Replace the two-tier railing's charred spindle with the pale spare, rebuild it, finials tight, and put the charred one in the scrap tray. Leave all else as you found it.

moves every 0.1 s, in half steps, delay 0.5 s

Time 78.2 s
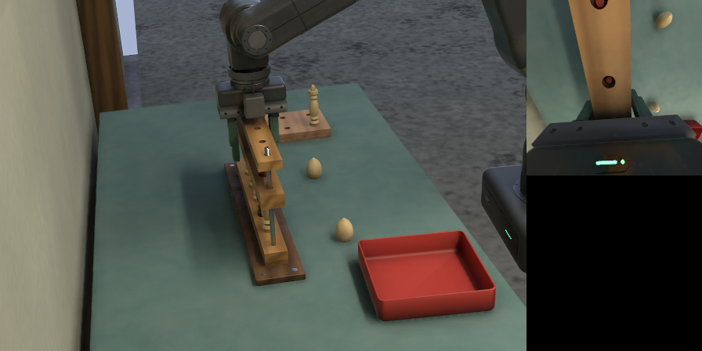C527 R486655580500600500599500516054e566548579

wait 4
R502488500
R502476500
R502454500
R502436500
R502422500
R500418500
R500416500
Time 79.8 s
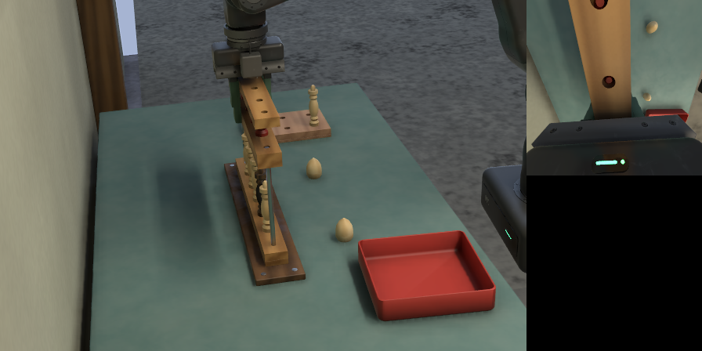C527 R486635580500600500599500516037e573544581

R407532487
R421554488
R447578490
R474596496
R492604498
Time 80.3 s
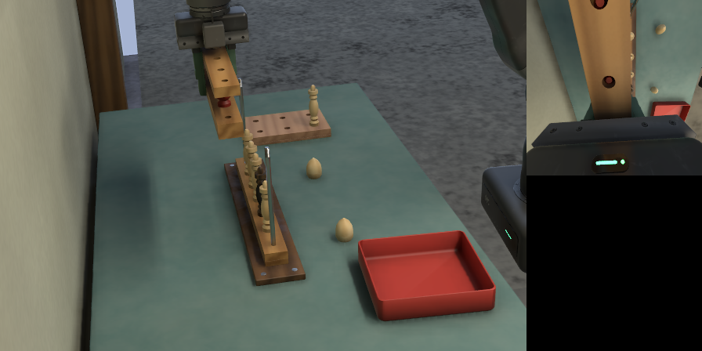C527 R470624577501600500599499516037e564549579

R500604500
R504606501
R504604501
R502596500
R502582500
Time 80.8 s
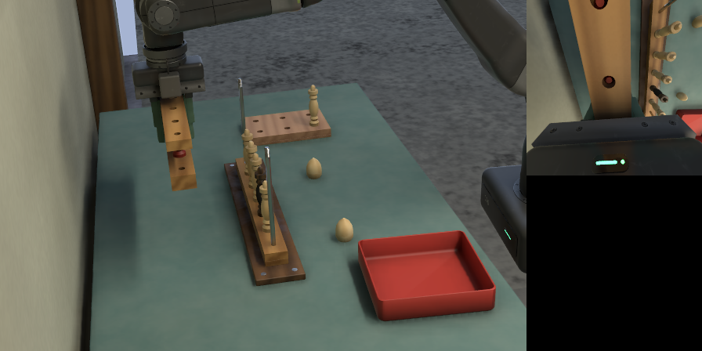C527 R454645574500600500599500516037e546564576

R502558500
R502534500
R504522501
R504518501
hold
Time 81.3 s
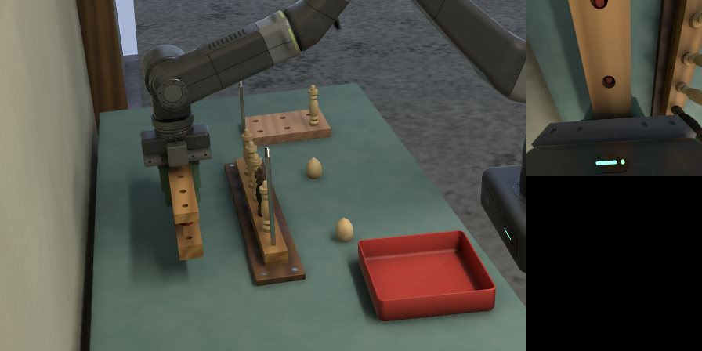C527 R454674574500600500599500516037e538573574

hold
R500502500500500500519
R500498500
R502484500
R502462500
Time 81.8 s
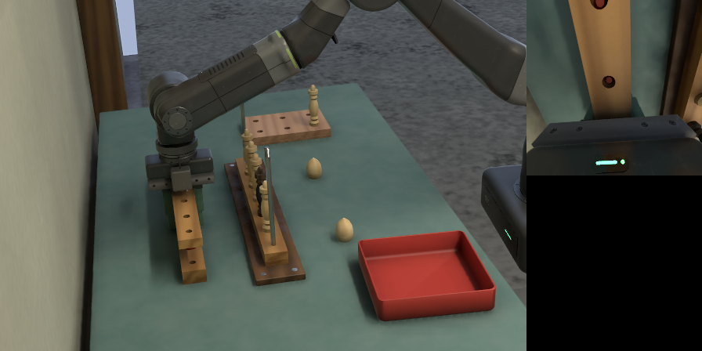C527 R455683574500600500599500516037e535577574

R502426500
R504406501
R504394501
R506392499498500500486
R528402494492500498500
R555420486486500497500
R583454478474500496500
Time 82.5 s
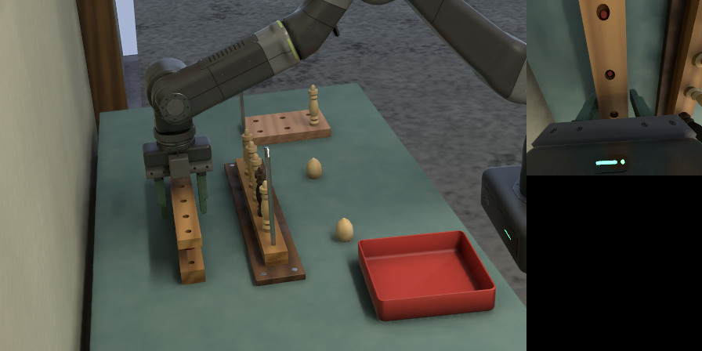C527 R454675574500600500599500516056e537574574

R601486470463500493500
R606500469459500493500
R599504469461500493500
R577504479471500493500
R551502485481500496500
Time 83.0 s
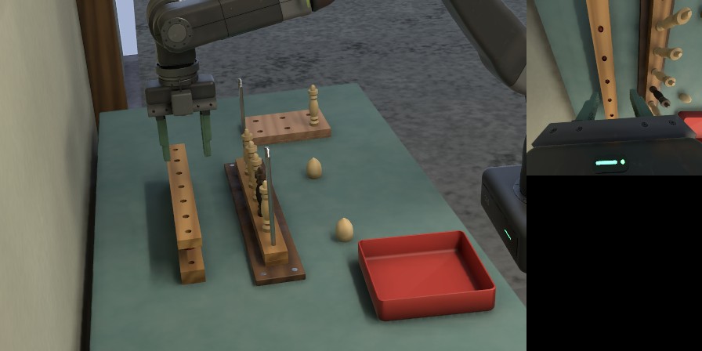C527 R460648573501600494599500516056e549561577

R524502493
R509500498
hold
hold
R502512500
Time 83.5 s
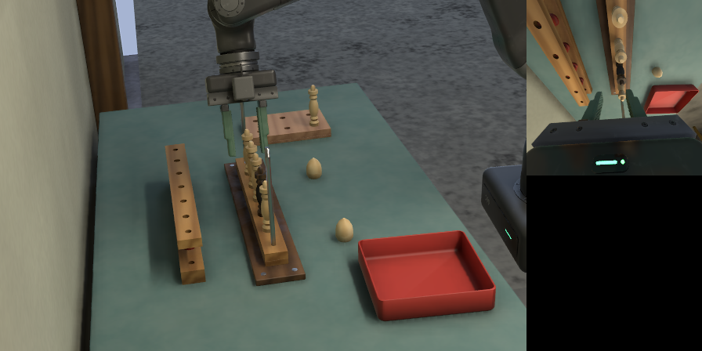C527 R486647565506592462599500516042e565548583

R502526500500500500494
R502544500
R502556502
R502558502
R502550500
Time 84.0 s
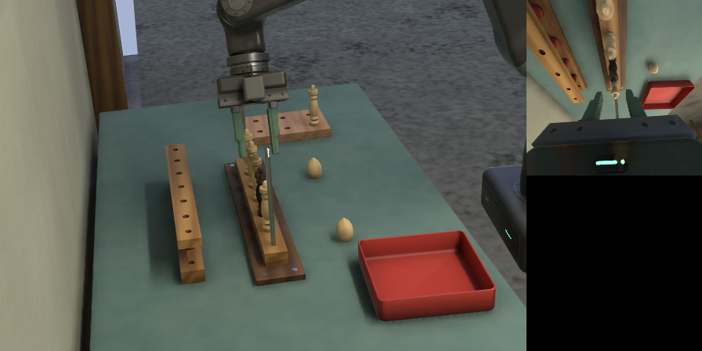C527 R489647564506591459599500516042e566547584

R502536498
R502524500
R502512500
hold
hold
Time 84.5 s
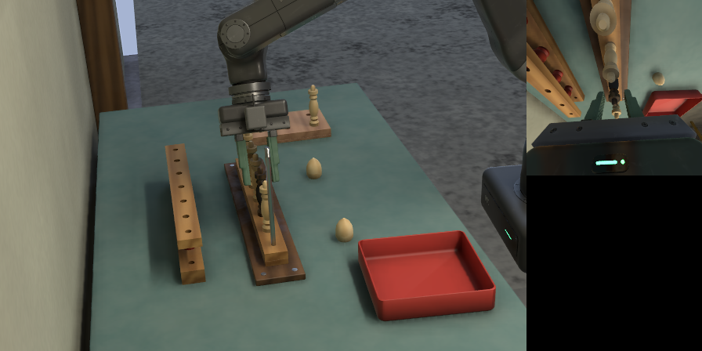C527 R489661564507591459599500516036e560551583

R502498500500500500464
hold
hold
hold
hold
hold
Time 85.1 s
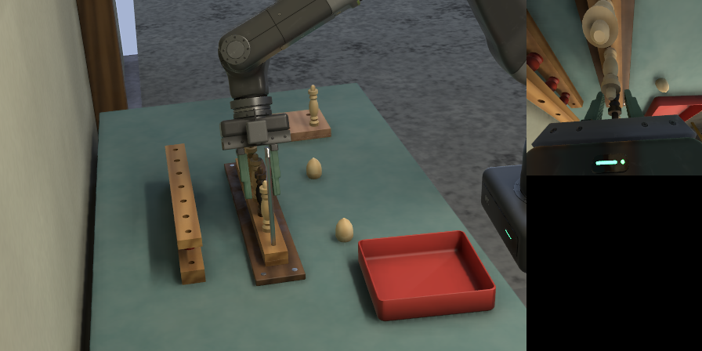C527 R489666564507591459599500516036e557553583

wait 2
R502488500
R502476500
R502464500
R502454500
R502456500
R502466500
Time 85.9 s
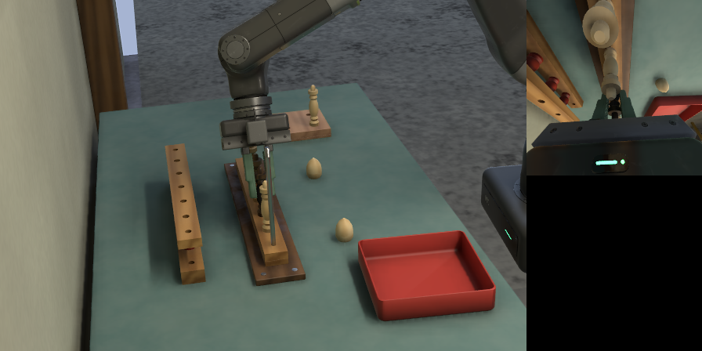C527 R489666564507591459599500516019e557553583

R502482500
hold
hold
hold
R516498500
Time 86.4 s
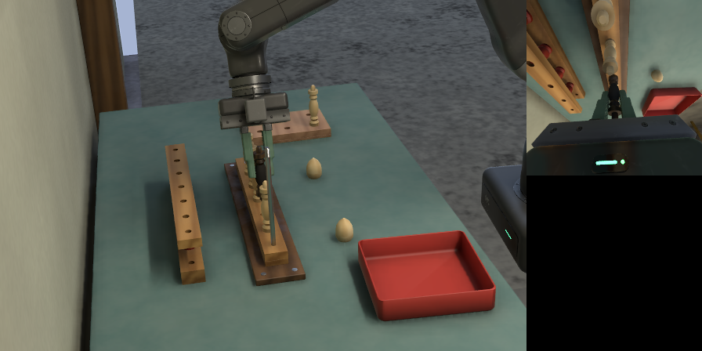C527 R489656564506591459599500516019e562550583

R537498500502500500500
R566496501508500502500
R589496498510500500500
R600496494512500501500
R599500488514500503500
R593506470520500503500
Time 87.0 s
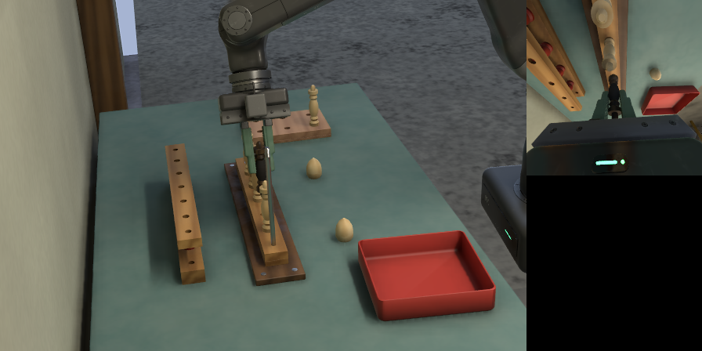C527 R490655564507591458599500516019e564549584

R582510455530500503500
R566516443546498506500
R555518437557498509500
R549518431561500510500
R546516433561500510500
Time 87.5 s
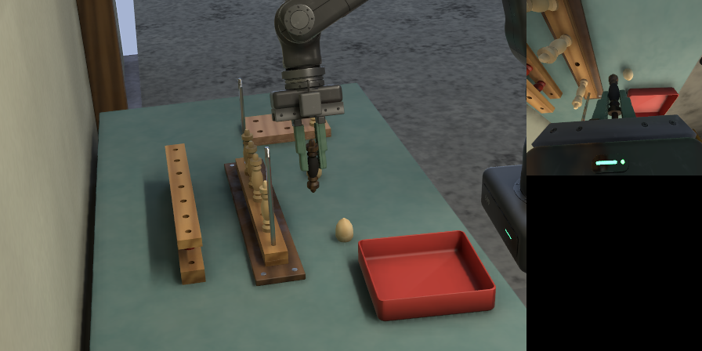C527 R513654563505594467599500516019e583539582

R546514433561500510500
R546512433561502512500
R546512433561502512500
R546514435557500509500
R540536439540500505500
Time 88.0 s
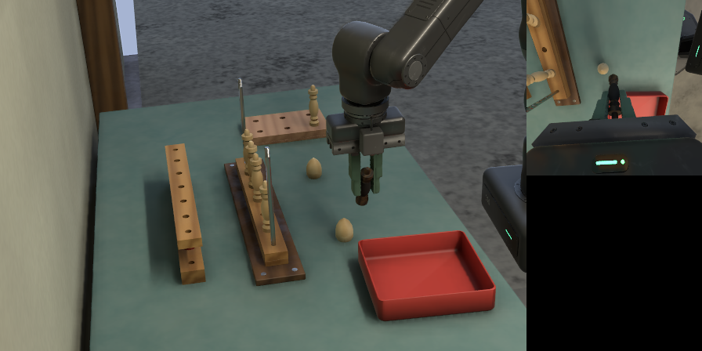C527 R531658547499599512599499516019e594538568

R533558452518500502500
R518564475
R506558493
R500544502
R502528502500500500521
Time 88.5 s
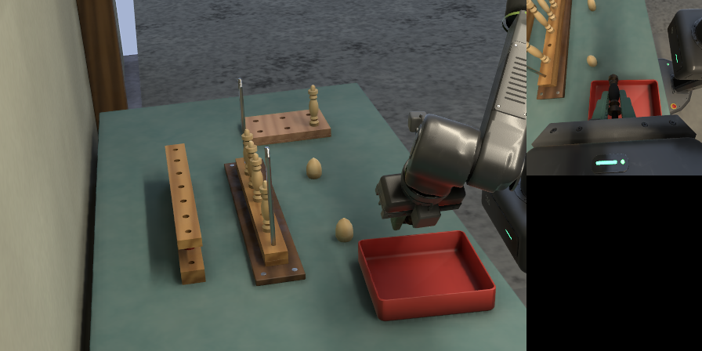C527 R544662528489575565599500516019e592551536

R502514502
hold
hold
hold
hold
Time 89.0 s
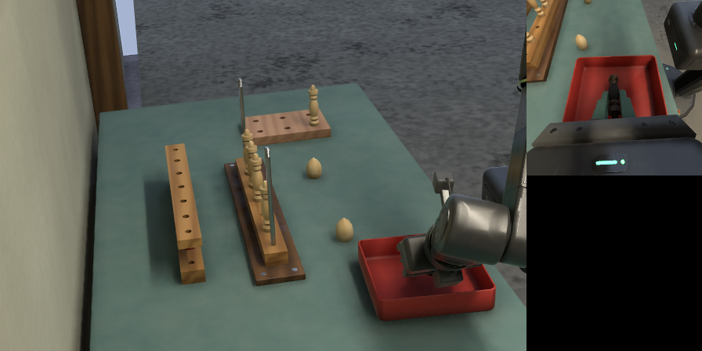C527 R548678521488569571599500516019e590563521

hold
hold
R498498502
hold
hold
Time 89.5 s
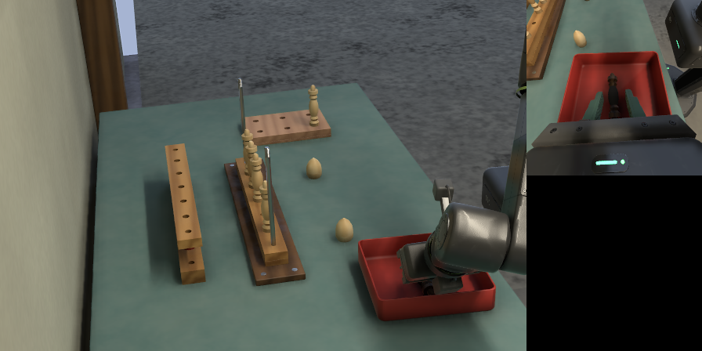C527 R548679521488569571599500516040e590564520

R502500502
hold
R502496502
R500482500498500500500
R500464502496500499500
R501438506492500500500
R498418516490500500504
R491428547490502498500
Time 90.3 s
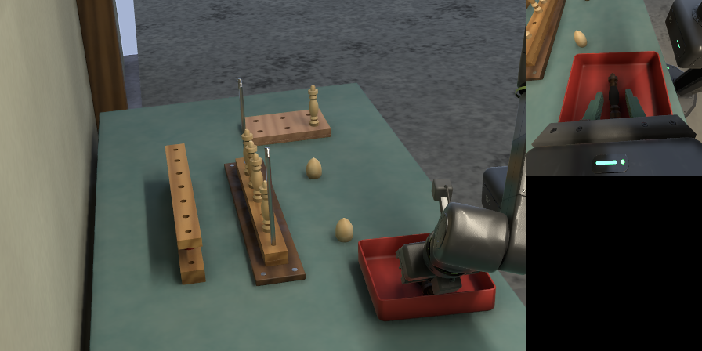C527 R548679521488569571599500516040e590564520

R484452578490502498500
R479474594488500497500
R480488598486500497500
R479494600486500499500
R479494602486500499500
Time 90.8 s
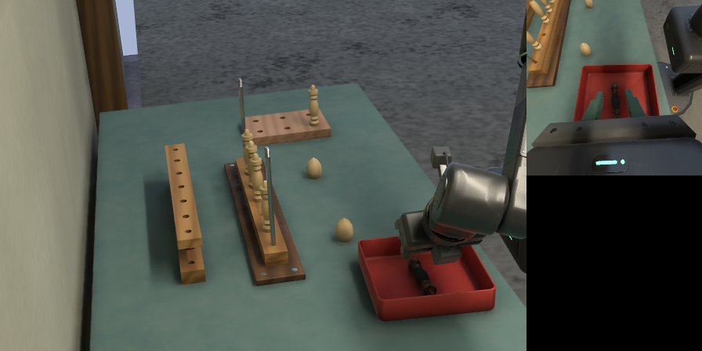C527 R548667522488573567599500516040e593555530

R479492602486500499500
R479492600486498499500
R479494600486498499500
R477494599486500499500
R477492601486500497500
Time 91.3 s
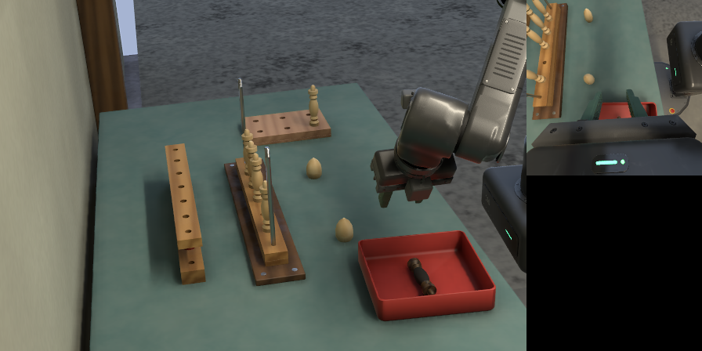C527 R542660547491581558599500516044e593543552

R479492602486500497500
R479494600486500499500
R477494599486500499500
R477492599486500499500
R477492599486500499500
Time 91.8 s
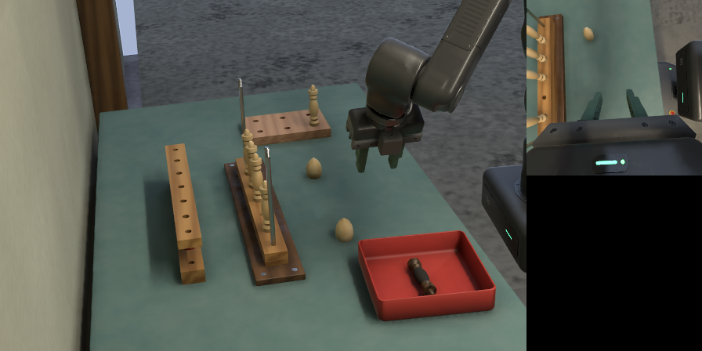C527 R536658575493589546599500516044e595537571

R477492599486500497500
R477492599488500497500
R477494599488500499500
R477492599486500499500
R477492601486500497500
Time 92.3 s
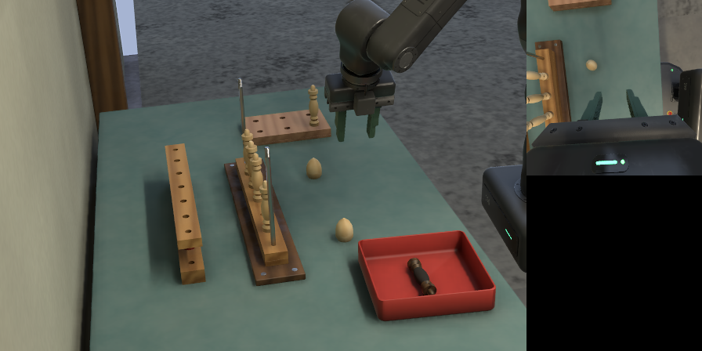C527 R530656602495595532599500516044e596535584

R475492599486500497500
R478492597486500497500
R480492598486500497500
R480492596488500499500
R480492590488500499500
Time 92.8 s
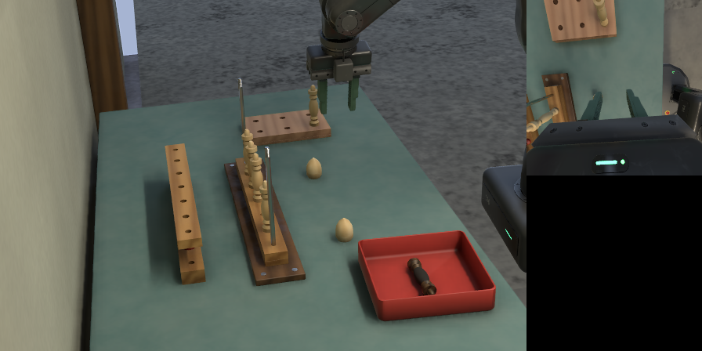C527 R524654630497598519599500516044e591536595

R487494567492500498500
R493496541494500499500
R496496518
hold
hold
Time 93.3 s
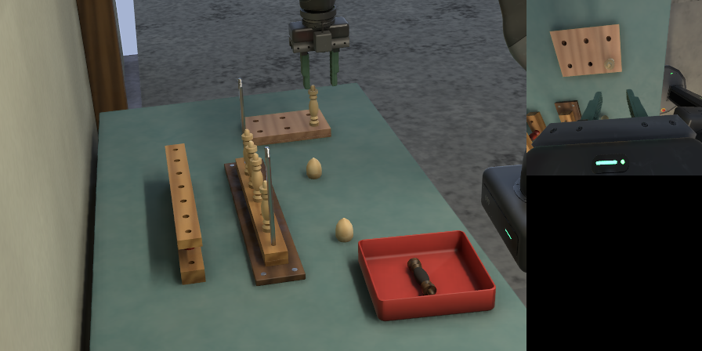C527 R518653658499600505599500516044e580542609

hold
hold
hold
R503498497
R503498495
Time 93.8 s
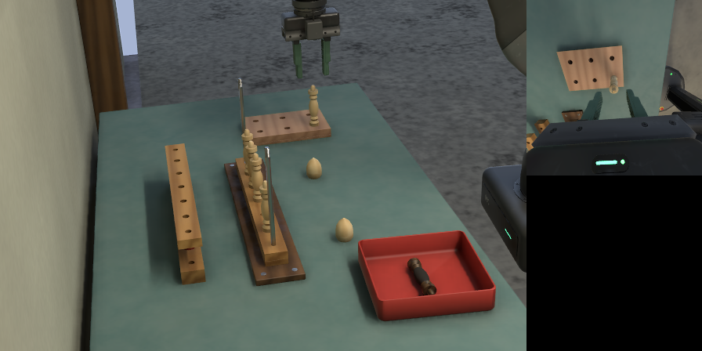C527 R515652669500600499599500516044e575546617

R503498495
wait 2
R502512498
R500526498500500500492
R500544498
R500556498
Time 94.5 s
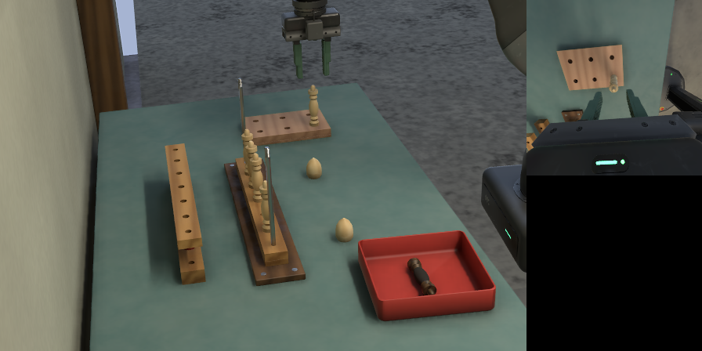C527 R515652668500600500599500516044e575545616

R500556498
R500548498
R502536498
R502524498
R502510498
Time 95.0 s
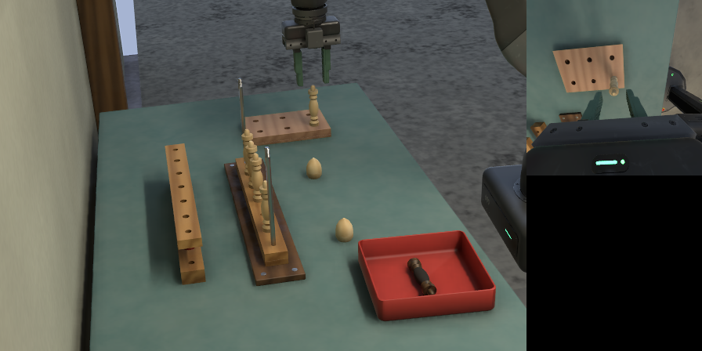C527 R515658668500600499599500516037e573547618

hold
R502498498
R502498498502500500464
hold
hold
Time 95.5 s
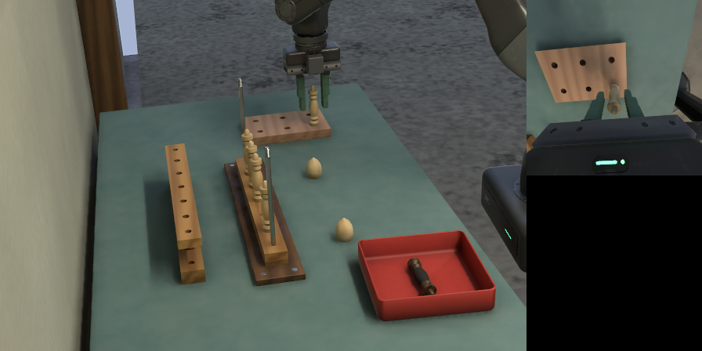C527 R515670668500600499599500516036e567551621

hold
hold
hold
R500496498
R500488498
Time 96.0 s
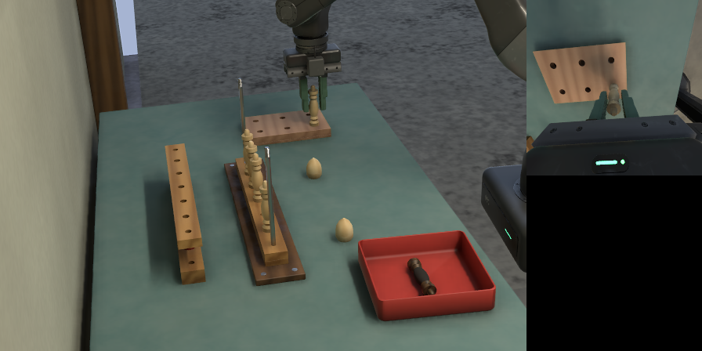C527 R515670668500600500599500516020e567551621

R502478498
R502468498
R502462498
R502464498
R502470498
R502482498
hold
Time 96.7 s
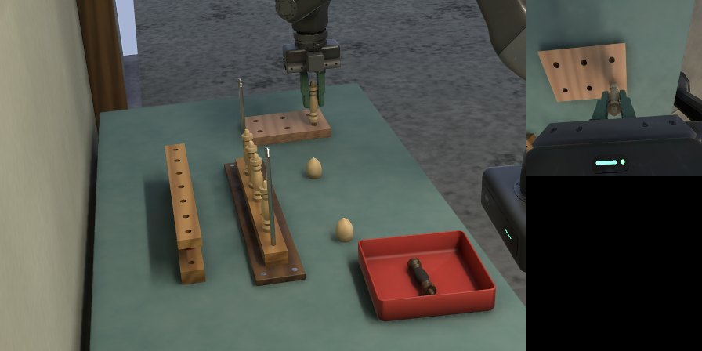C527 R515667668500600500599500516019e568550620

hold
hold
hold
R502498482
R500496463
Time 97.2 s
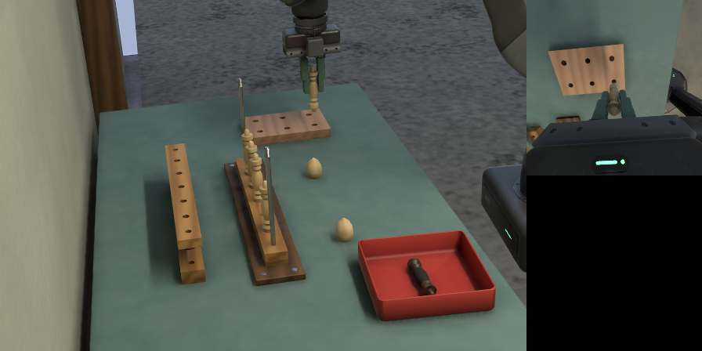C527 R515660668500600500599500516019e572548618

R501494434
R502494410
R503492398
R504492394
R504492394
R504492394
R504494394
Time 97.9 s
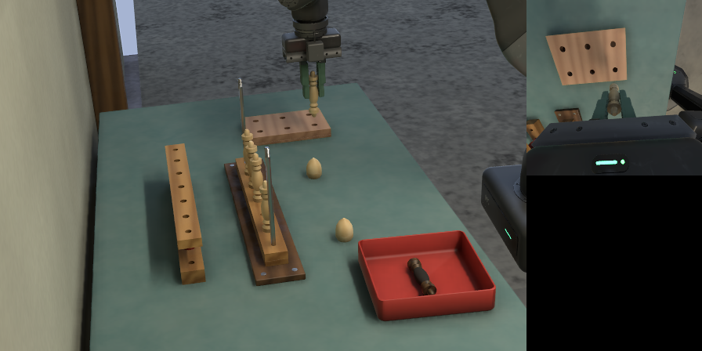C527 R515660657500600500599500516019e573546614

R504494394
R501492396
R501492396
R504494394
R502492394
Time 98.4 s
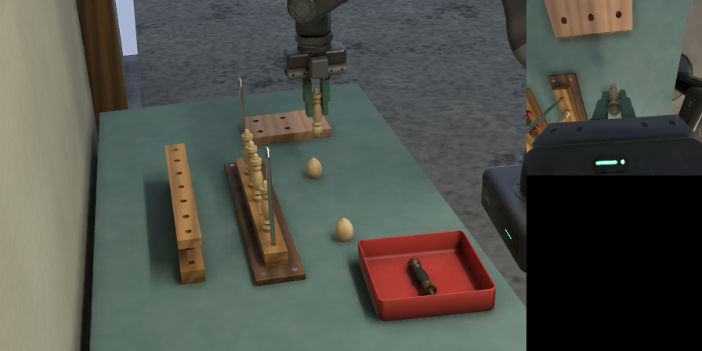C527 R515658628500600501599500516019e580541600

R501492396
R499494397
R486494400
R468496407
R440500429
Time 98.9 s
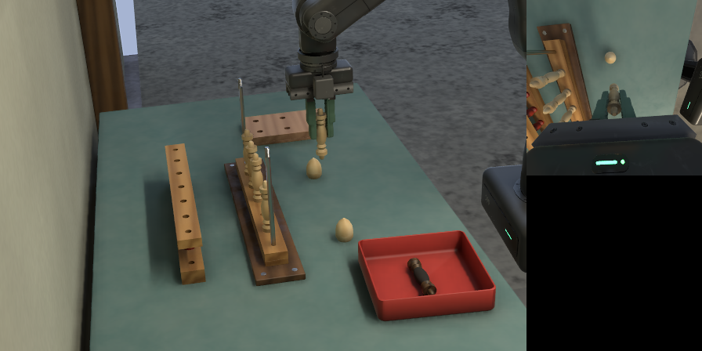C527 R516657599500600501599500516019e585538589

R416500454
R407502475
R415504485
R442508493
R470512497
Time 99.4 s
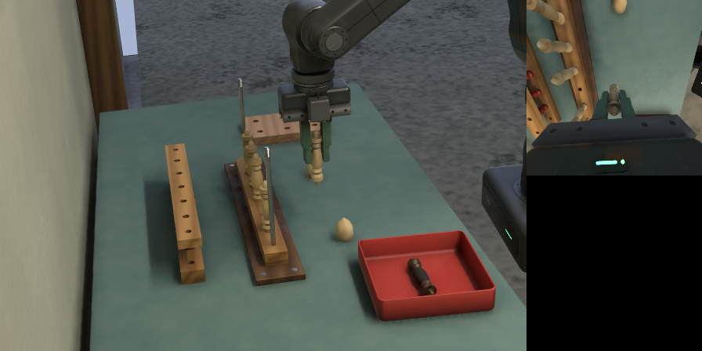C527 R511655572500600501599500516019e584539579

R490508500
R498502500
hold
hold
hold
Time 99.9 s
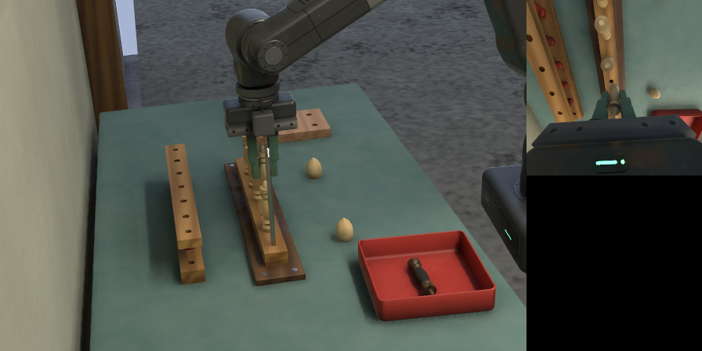C527 R490657566501600500599499516019e568548574

hold
R503498505
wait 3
R500512500
R500524500
R502526500
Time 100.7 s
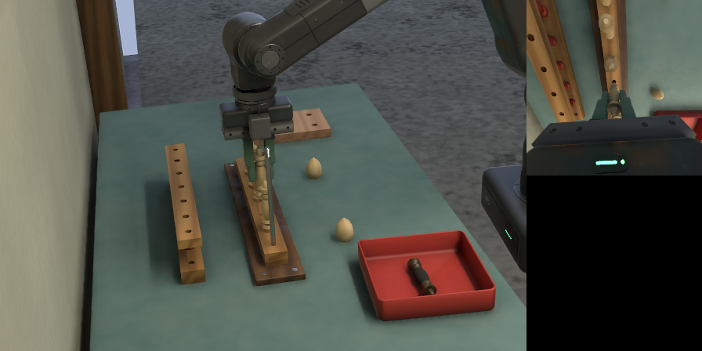C527 R489658566500600500599500516019e566549573

R502522500
R502518500
R502518500
R502516500
R502516500
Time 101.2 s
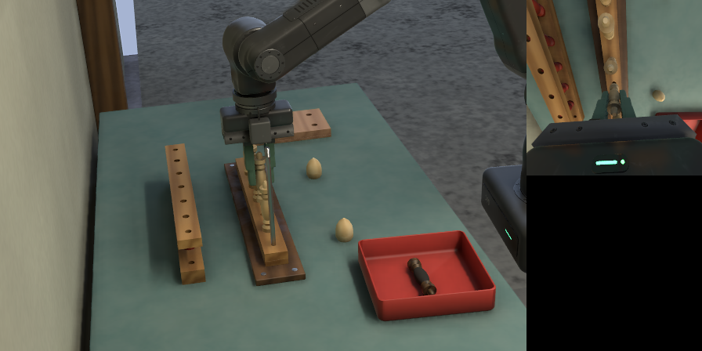C527 R489661566500600500599500516019e565550573

R502518500
R502518500
hold
hold
R502510500
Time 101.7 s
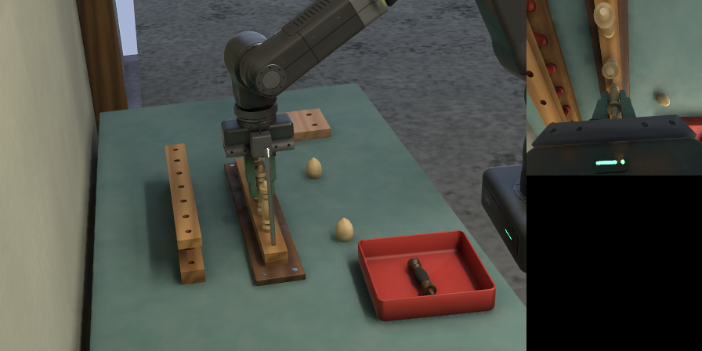C527 R489666566500600500599500516019e562551572

R502502500500500500516
R502500500
hold
hold
hold
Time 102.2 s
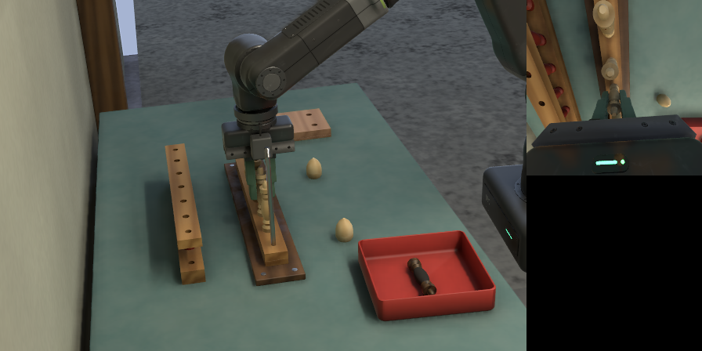C527 R489667566500600500599500516019e562552572

hold
R502496502
R502484502
R502470500
R502444500
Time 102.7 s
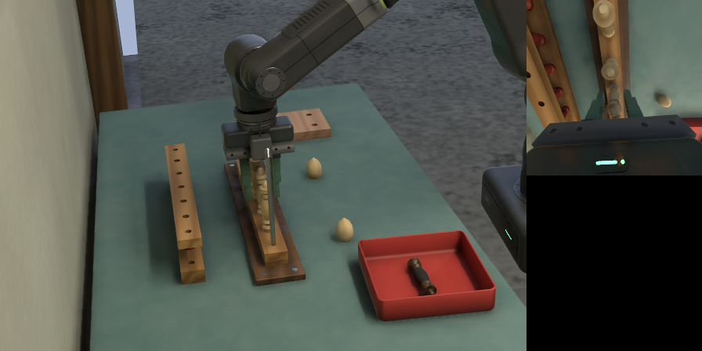C527 R489667566500600500599500516035e562552572

R500424502500500500525
R491414504
R477420509
R448450519
R424480528
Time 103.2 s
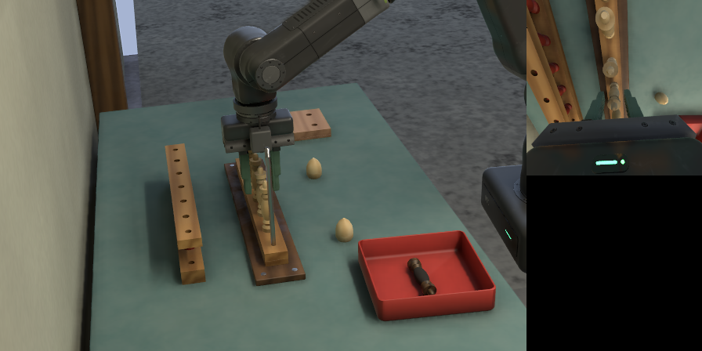C527 R489662566500600500599500516035e563550573

R413498531
R413500531
R417500530
R424498528
R444498520
